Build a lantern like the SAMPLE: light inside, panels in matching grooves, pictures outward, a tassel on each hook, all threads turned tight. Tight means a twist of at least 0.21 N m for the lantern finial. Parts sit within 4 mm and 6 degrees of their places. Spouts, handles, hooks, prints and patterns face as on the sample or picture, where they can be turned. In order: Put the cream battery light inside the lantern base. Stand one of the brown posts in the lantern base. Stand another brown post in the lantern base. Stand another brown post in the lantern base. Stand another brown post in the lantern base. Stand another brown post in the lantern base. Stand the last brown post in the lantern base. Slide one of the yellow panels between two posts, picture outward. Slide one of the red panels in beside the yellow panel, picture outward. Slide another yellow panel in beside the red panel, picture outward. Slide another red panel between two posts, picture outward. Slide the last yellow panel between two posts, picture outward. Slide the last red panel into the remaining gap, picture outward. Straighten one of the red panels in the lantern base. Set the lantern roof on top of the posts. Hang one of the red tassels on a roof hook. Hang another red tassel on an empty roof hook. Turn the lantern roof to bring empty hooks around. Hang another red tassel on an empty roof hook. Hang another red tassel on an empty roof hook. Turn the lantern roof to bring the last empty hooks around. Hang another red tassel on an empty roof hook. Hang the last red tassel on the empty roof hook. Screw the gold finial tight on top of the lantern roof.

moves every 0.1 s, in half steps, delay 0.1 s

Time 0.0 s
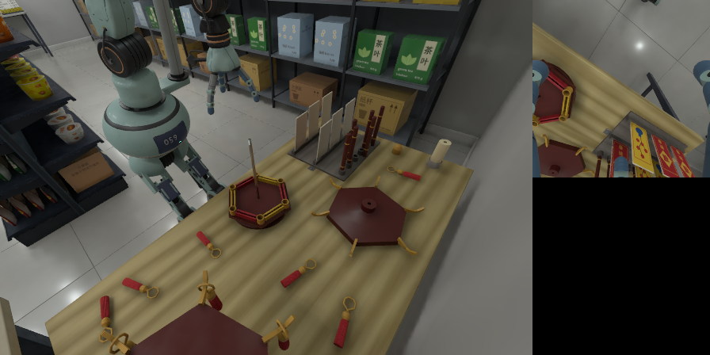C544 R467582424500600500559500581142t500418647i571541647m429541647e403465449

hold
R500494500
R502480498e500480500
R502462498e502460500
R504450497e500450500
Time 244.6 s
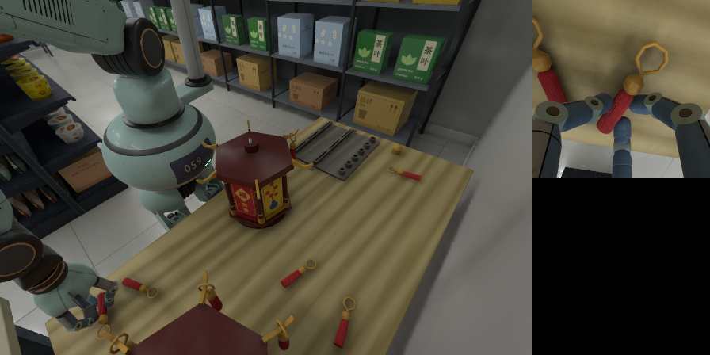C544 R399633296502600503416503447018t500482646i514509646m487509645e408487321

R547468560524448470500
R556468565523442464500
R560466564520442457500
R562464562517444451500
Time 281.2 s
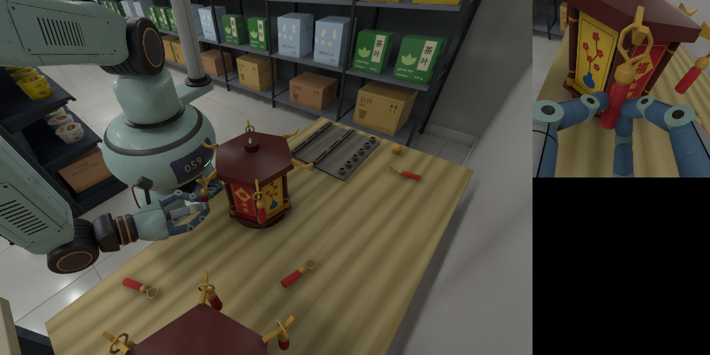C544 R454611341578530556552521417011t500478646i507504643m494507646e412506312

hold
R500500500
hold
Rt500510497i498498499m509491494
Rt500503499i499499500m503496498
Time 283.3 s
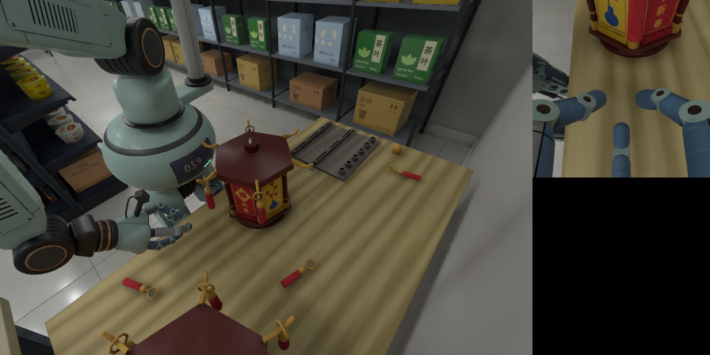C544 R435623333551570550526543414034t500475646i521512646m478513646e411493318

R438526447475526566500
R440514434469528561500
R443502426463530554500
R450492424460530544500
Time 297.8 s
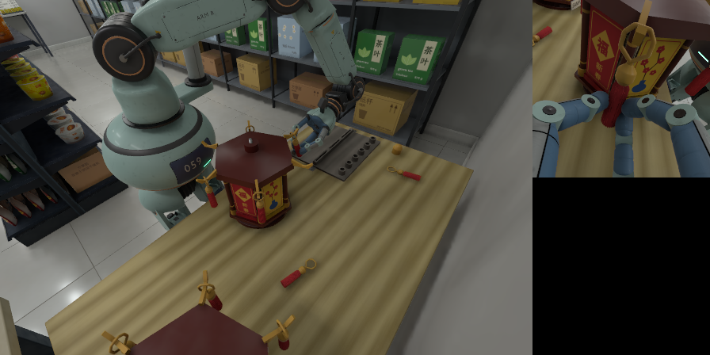C544 R517611393433540437441523578011t500478647i508504643m494507646e509516418

Rt500514494m508487493
hold
Rt500511495i499498499m507492495
Rt500504499i499499500m502496499
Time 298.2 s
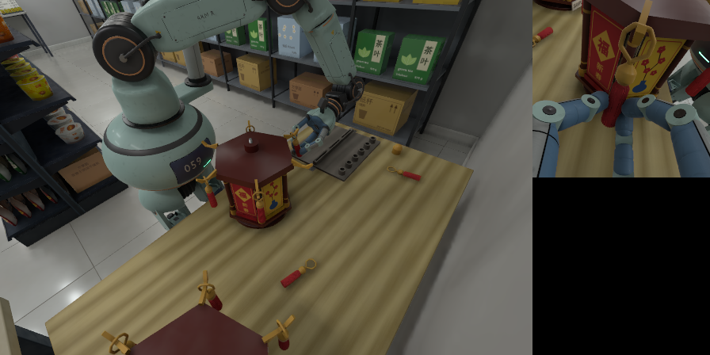C544 R517611393433539437441523577011t500478647i508504643m494507646e509516419

Rt500499500i501501500m499500500
Rt500496500i503501500m497501500
Rt500495499i504502500m495502499
Rt500484499i517510502m475511499
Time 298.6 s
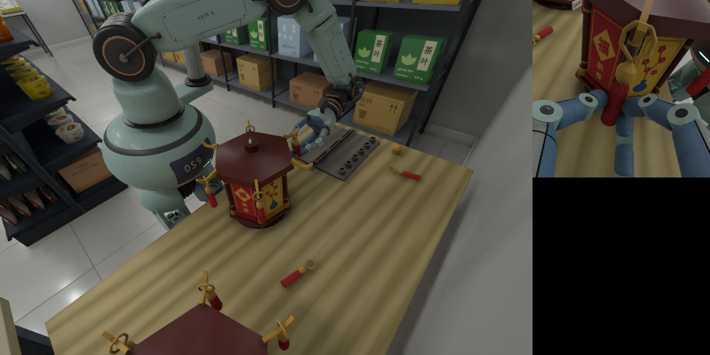C544 R517611393433540437441523577017t500475647i511505643m493508646e509516419

Ri518511503m476511500
Rt500493500i516510503m481508501
Rt500501500m492503501
Rm498500500
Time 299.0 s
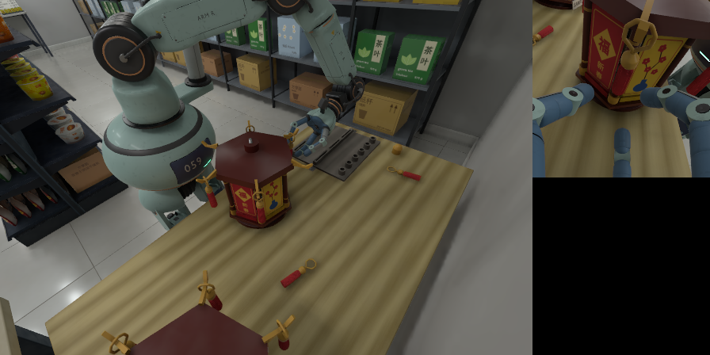C544 R517611393433540437441523577054t500463647i528516646m470518647e509516419

R502498502
R518488515i501501500
R534476525502502498500
R535460517507506491500
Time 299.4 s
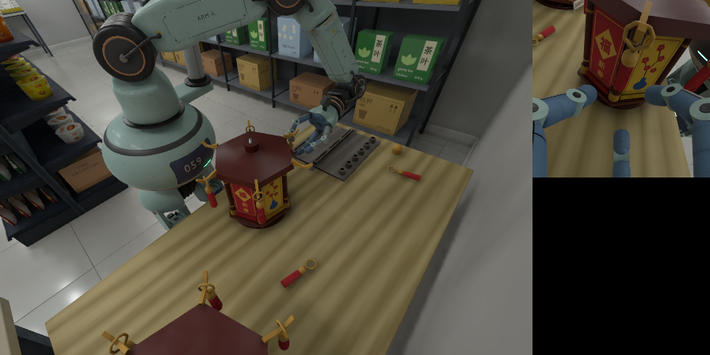C544 R521609396433541438441523578054t500465647i530517646m470518646e509517420

R532442497512510482500
R529418476516514471500
R522400460521518463500
R511392448524524456500
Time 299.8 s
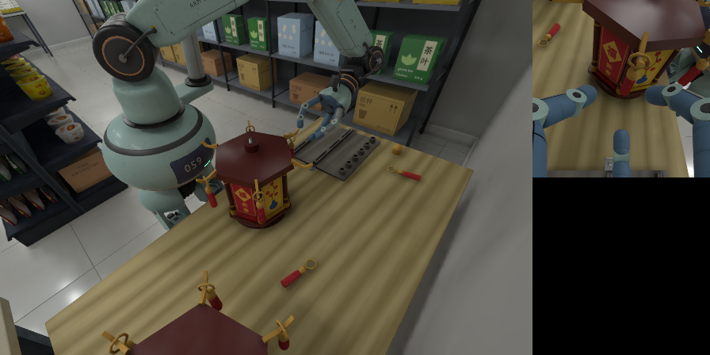C544 R527592392438561450454524586054t500465647i530518646m470518646e503496411

R493394440525528452500
R466416436525532452500
R439440432523538452500
R414466436522544454500
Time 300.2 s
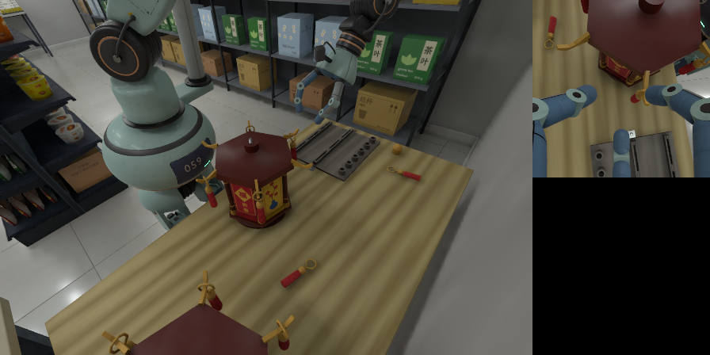C544 R521575379457587477485518597054t500465647i530518646m470518646e480465395

R397486442520548457500
R386496452514550458500
R385500462508552458500
R401502476503546465500
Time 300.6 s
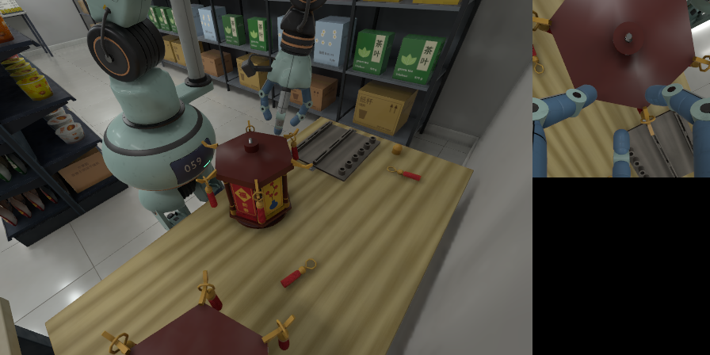C544 R498574369485599499526505596054t500465647i530518646m470518646e450449388

R419504486500540472500
R450514493498524484500
R477522495497510494500
R494516499500504498500
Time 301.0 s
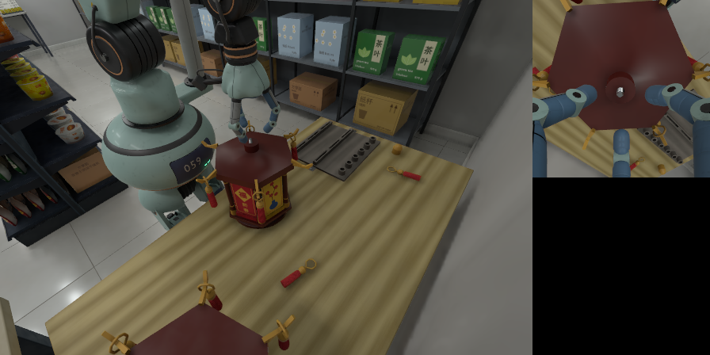C544 R486576367500600500545500589054t500465647i530518646m470518646e438445390

hold
hold
R500500500
hold
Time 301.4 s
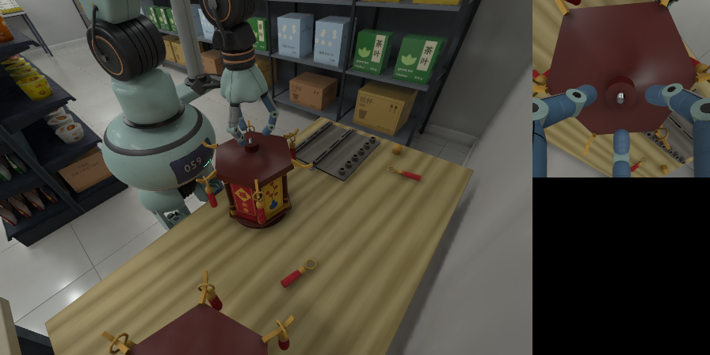C544 R486577367500600501546499589054t500465647i530518646m470518646e438445390

hold
hold
hold
hold
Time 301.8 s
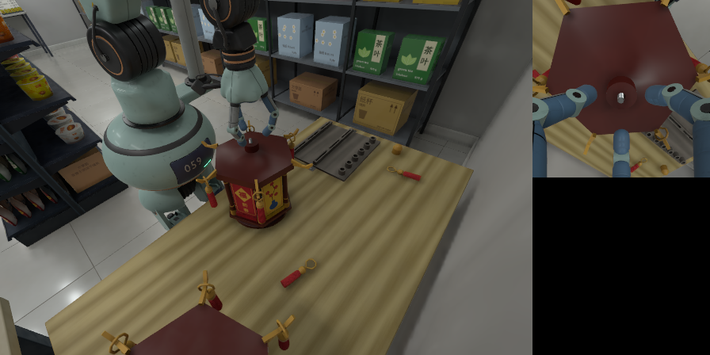C544 R486577367500600501546499589054t500465647i530518646m470518646e438445390

hold
hold
hold
hold
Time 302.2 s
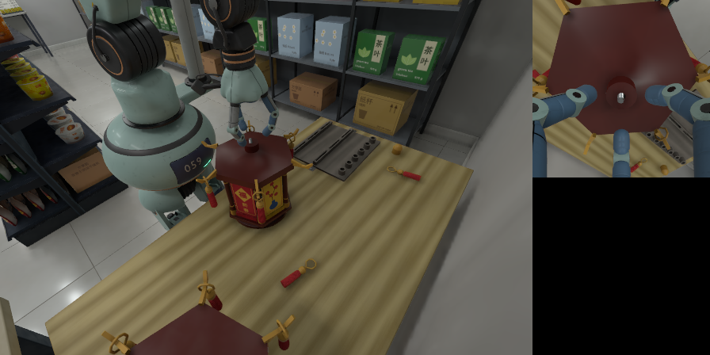C544 R486577367500600501546499589054t500465647i530518646m470518646e438445390

hold
hold
hold
hold
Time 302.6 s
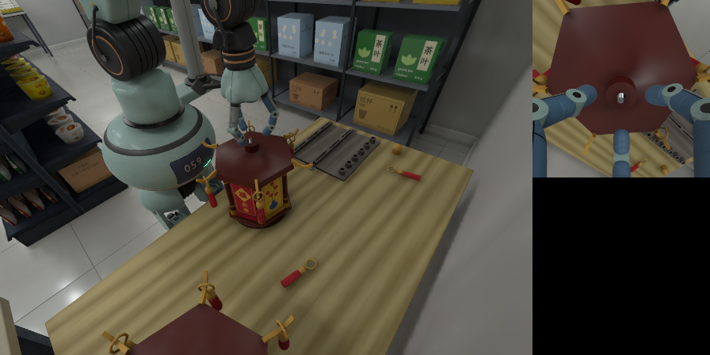C544 R486577367500600501546499589054t500465647i530518646m470518646e438445390

hold
hold
hold
hold
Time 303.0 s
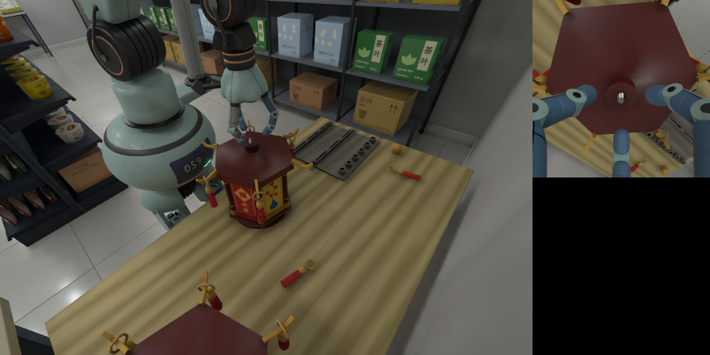C544 R486577367500600501546499589054t500465647i530518646m470518646e438445390

hold
hold
hold
hold
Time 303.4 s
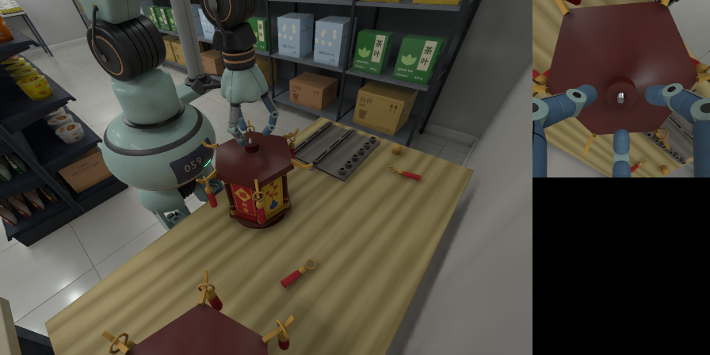C544 R486577367500600501546499589054t500465647i530518646m470518646e438445390

hold
hold
R498516500498500500500
R496532501
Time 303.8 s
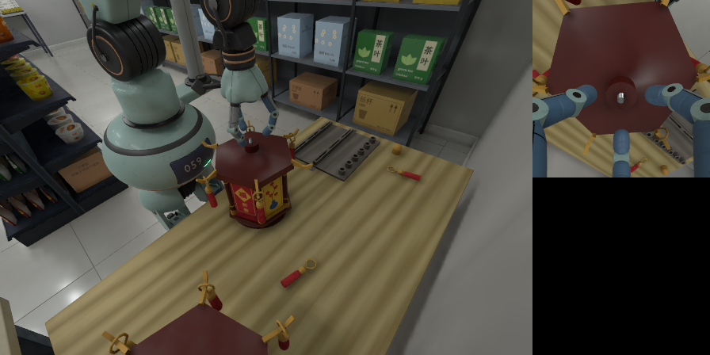C544 R486578367500600500546500589054t500465647i530518646m470518646e439445389

R496538501498500502500
R498534500
R498520500
R500506500
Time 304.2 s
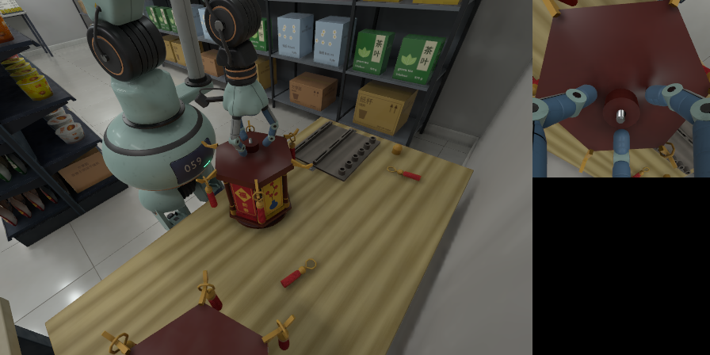C544 R485585367499600499546501589054t500465647i530518646m470518646e445448386

hold
hold
Rt500505500i496498500m504498500
hold
